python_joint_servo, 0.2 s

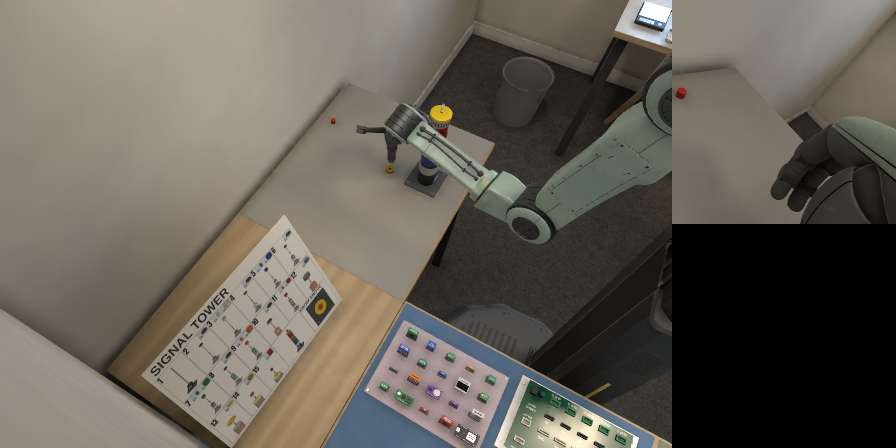R joints 14 8 91 -32 -80 62, 557 -219 112, 2 0 -100, 25 -97 0, 47, tips 19 22 149, 30 88 150, 8 88 149, -13 49 79. Torso joints 789. Base. Camera 264 647 1178, 25 -46 -85, -88 -47 -1
arm.servo_j([0.246, 0.136, 1.595, -0.556, -1.395, 1.079])
arm.gripper.move(0.047)
arm.move_thumb(0.019, 0.022, 0.149)
arm.move_index(0.030, 0.088, 0.150)
arm.move_middle(0.008, 0.088, 0.149)
arm.move_ring(-0.013, 0.049, 0.079)
torso.move(0.789)
base.move(0.000, 0.000, 0.000)

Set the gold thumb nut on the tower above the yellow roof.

arm.servo_j([0.245, 0.135, 1.495, -0.576, -1.333, 1.141])
arm.gripper.move(0.045)
arm.move_thumb(0.019, 0.023, 0.149)
arm.move_index(0.031, 0.088, 0.150)
arm.move_middle(0.008, 0.088, 0.150)
